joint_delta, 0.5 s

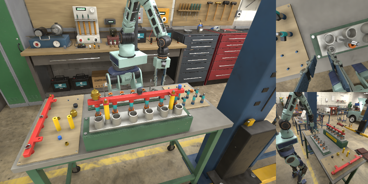R joints 6 25 18 123 -14 34 36, 421 61 87, 0 -1 -100, -25 -97 1, 40. Torso joints 420. Base. Camera 1110 -516 567, -73 43 -54, 49 87 3

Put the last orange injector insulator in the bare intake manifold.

R349595490343492565625500
